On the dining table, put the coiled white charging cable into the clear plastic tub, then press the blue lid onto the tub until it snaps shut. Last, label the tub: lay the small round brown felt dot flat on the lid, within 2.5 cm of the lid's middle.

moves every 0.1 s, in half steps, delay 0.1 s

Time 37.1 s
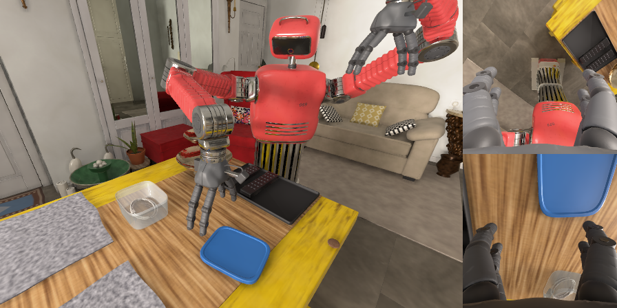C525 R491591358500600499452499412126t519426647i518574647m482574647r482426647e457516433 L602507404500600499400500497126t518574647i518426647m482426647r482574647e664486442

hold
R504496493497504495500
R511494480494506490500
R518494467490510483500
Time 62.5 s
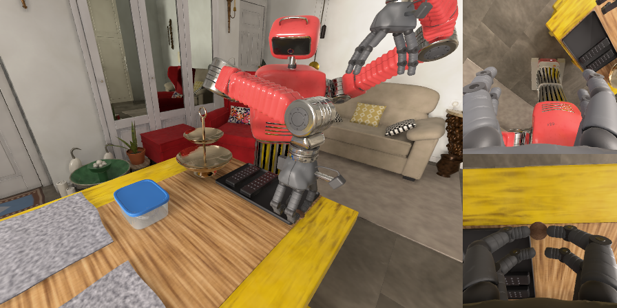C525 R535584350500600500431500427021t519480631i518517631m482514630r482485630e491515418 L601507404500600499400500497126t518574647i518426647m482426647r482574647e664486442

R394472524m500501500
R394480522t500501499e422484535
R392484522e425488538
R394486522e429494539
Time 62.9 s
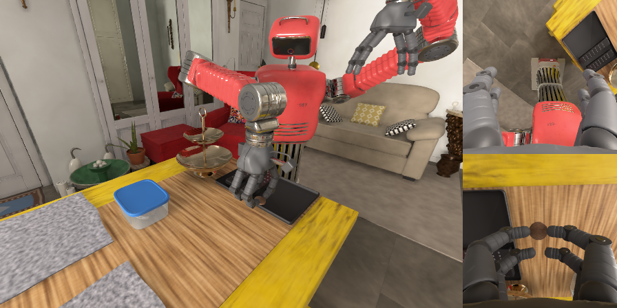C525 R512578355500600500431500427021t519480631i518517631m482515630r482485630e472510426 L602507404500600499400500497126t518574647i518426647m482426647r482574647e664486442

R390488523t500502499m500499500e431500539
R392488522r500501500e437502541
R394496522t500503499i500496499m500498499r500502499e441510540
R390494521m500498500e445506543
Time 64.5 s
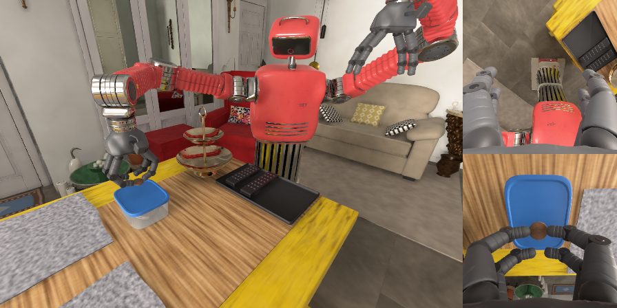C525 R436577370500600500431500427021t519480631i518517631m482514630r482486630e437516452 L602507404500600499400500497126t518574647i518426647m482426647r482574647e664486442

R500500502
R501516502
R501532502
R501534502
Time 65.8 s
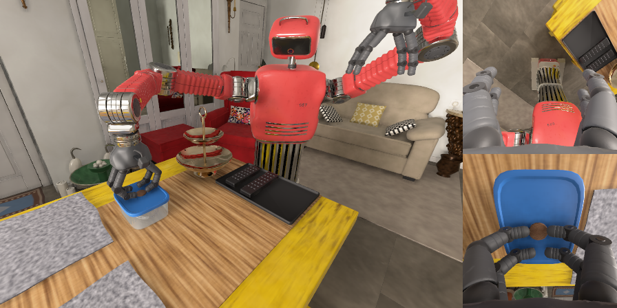C525 R436587370500600499431500427023t519478631i518518631m482515630r482485630e436519453 L602507404500600499400500497126t518574647i518426647m482426647r482574647e664486442

Rt500492501i500509500m500509500r500492500
Rt500490501i500512500m500511501r500489501
Rt500491501i500511500
Ri500508499
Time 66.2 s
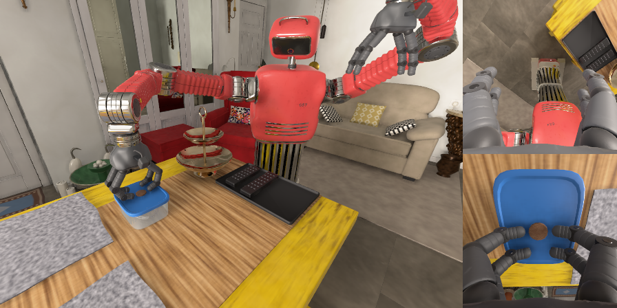C525 R436587371500600499431500427039t519471631i518526631m482524630r482477630e436519453 L602507404500600499400500497126t518574647i518426647m482426647r482574647e664486442

Rt500497500i500501500
Rt500502500i500497500
Rt500504500
hold
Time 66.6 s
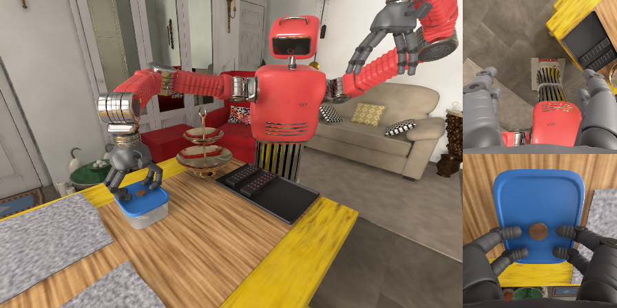C525 R436587371500600500431500427044t519469631i518529631m482527631r482474631e436519453 L602507404500600499400500497126t518574647i518426647m482426647r482574647e664486442

Rt500503500
Rt500503499i500497499m500497499r500502499
Rt500504499i500494498m500494498r500506498
hold
Rt500499501i500502501m500502501r500498501
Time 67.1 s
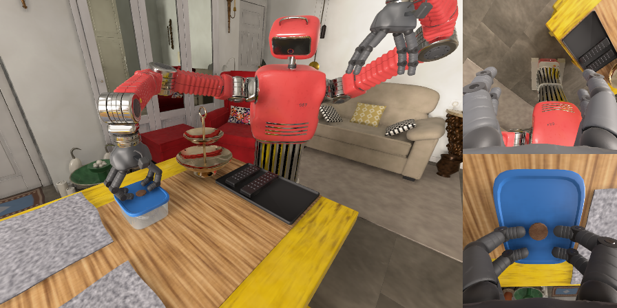C525 R436587371500600500432500427035t519474630i518525630m482525630r482475630e436519453 L602507404500600499400500497126t518574647i518426647m482426647r482574647e664486442

hold
hold
R500480502
R500462502t500499500m500502500r500498500
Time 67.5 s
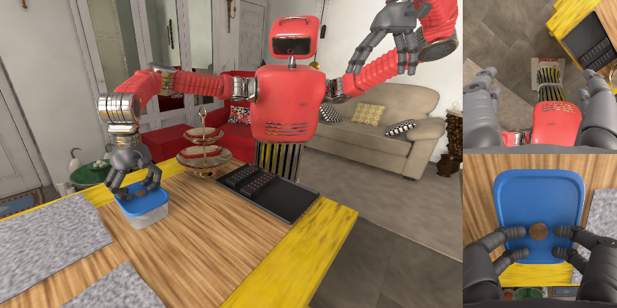C525 R436587371500600500431500427037t519473631i518526631m482525631r482475630e436519453 L602507404500600499400500497126t518574647i518426647m482426647r482574647e664486442

R500442502t500496500i500504500m500505500r500495500
R501434502t500493503i500507503m500508503r500492503
R502426500t500490508i500510508m500511508r500489508e509472498
R500426500t500489511i500510511m500511511r500490511e512470494
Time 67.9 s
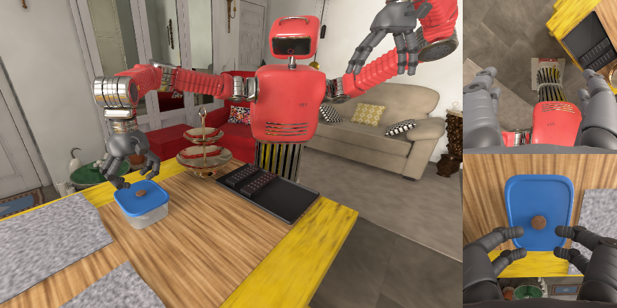C525 R436576371500600499432499427044t519470631i518530631m482530631r482470631e436516453 L602507404500600499400500497126t518574647i518426647m482426647r482574647e664486442

R500438502t500492511i500510511m500509511r500491511e510476494
R500458502m500505507e507484496
R500478502t500497504i500503504m500502504
Rt500499501
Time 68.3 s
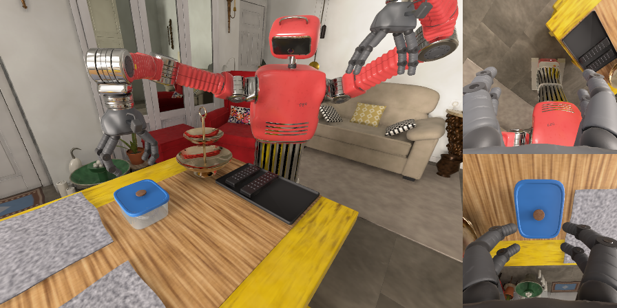C525 R436564371500600499431500427068t519458644i518543644m482543644r482458644e438511453 L602507404500600499400500497126t518574647i518426647m482426647r482574647e664485442

Rr500500501
Rt500501499
Rt500500499
Rt500499500
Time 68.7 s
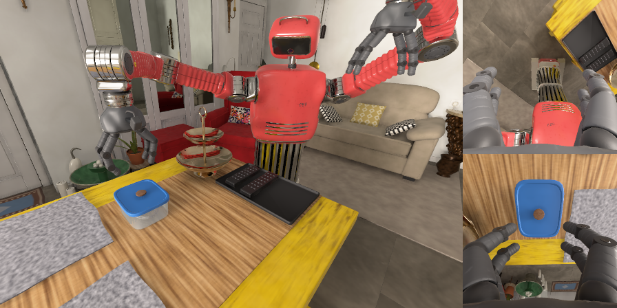C525 R436563371500600500431500427069t519458645i518543645m482543645r482457645e438510453 L602507404500600499400500497126t518574647i518426647m482426647r482574647e664485442

hold
hold
hold
hold
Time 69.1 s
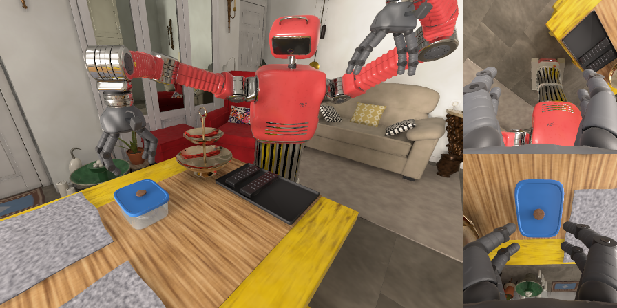C525 R436563371500600500431500427070t519457645i518543645m482543645r482457645e438510453 L602507404500600499400500497126t518574647i518426647m482426647r482574647e664485442

hold
hold
hold
hold
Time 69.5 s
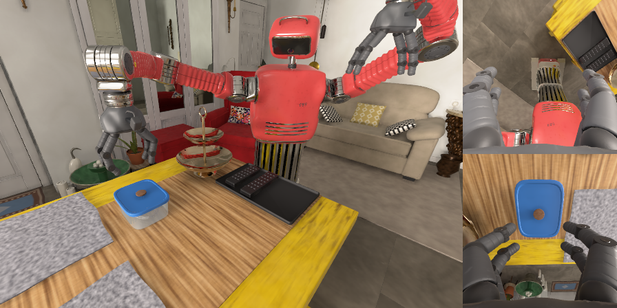C525 R436563371500600500431500427070t519457645i518543645m482543645r482457645e438510453 L602507404500600499400500497126t518574647i518426647m482426647r482574647e664485442

done
